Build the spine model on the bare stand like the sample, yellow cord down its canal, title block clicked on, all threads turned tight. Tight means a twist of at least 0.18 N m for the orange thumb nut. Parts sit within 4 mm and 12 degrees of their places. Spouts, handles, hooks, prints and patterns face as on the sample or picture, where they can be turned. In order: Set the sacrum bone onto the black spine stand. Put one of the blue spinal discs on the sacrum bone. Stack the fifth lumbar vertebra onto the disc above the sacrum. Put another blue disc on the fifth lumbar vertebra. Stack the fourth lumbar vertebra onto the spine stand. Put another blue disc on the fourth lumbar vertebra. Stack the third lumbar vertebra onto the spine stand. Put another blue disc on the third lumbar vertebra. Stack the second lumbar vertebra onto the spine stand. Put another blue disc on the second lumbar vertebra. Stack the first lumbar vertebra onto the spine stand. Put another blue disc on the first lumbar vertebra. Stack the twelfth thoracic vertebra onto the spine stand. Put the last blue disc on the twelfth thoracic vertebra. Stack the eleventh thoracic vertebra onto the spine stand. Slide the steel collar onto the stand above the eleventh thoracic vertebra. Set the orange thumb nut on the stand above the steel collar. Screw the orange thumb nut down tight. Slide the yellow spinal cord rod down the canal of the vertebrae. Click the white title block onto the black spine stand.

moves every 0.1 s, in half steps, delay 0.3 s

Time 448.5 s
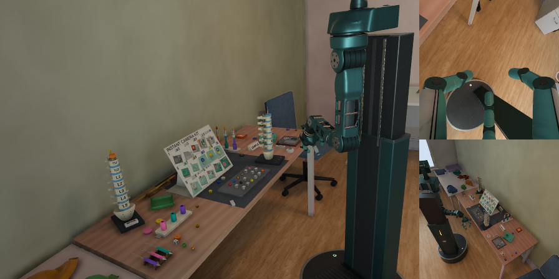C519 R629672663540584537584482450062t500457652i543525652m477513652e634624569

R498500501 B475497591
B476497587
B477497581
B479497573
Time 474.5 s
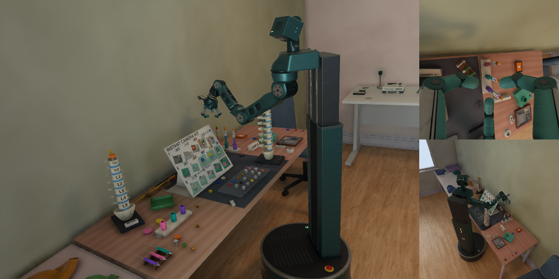C519 R488635765498588548593484532040t500471637i524514636m476514636e539624706

R489554483480532507500t500499501i500500501m499500501
R489570483480530507500
R489584483479530509500
R489596483479532509500
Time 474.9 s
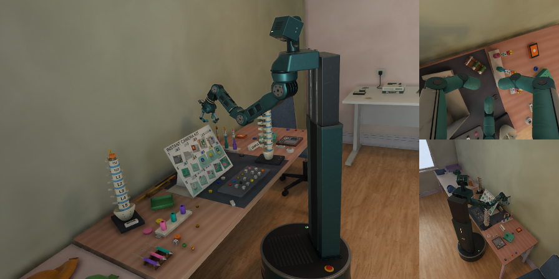C519 R486643762503594535599492512035t500474636i522513636m478513636e539626704

R491598486480532507500
R491602484480530507500
R491600484480530507500
R491594484482528508500
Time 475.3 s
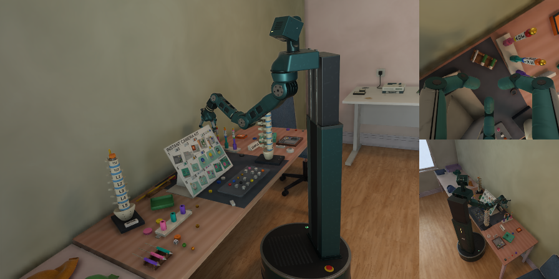C519 R484657758504598521600498493036t500473637i523513636m477513636e541631701

R492580486484526507500
R497550490490516505500
R499518497
hold
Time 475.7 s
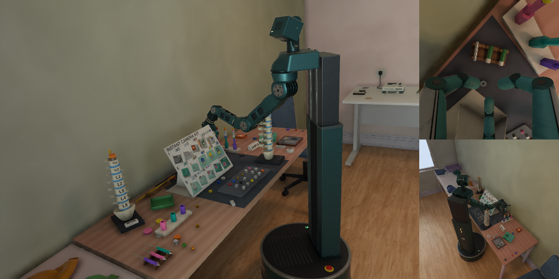C519 R482681754502600504595500469036t500473637i523513636m477513636e543634699

hold
hold
hold
R500510472
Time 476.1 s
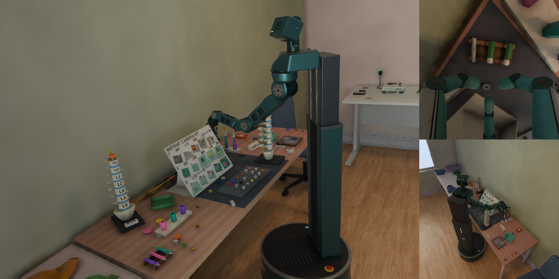C519 R481687753500600499593500462036t500473637i523513636m477513636e543635699

R499524446
R500542440
R500552457
R500554477
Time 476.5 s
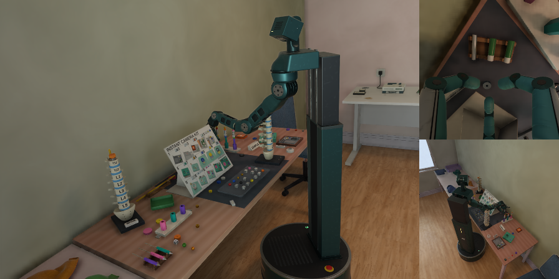C519 R481688749500600500593500462036t500473637i523513636m477513636e543636698

R499546491
R498534499
R500526500
R500520500
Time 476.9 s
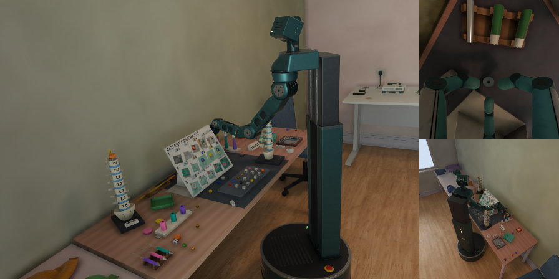C519 R481698742500600500593500462036t500473637i523513636m477513636e546642691

R500514500
R500508500
hold
hold
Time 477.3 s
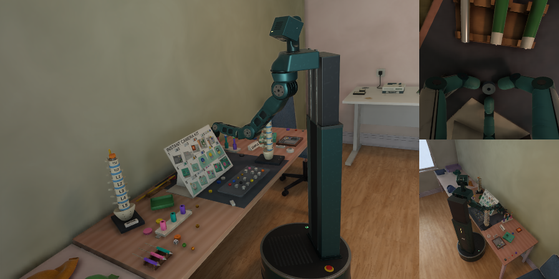C519 R481704742500600500593500462036t500473637i523513636m477513636e546643691

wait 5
Rt500506500i495497500m505497500
Rt500511500i491495500m509495500
Rt500502499i497498499m503498499
Rt500504497i494497496m506497496
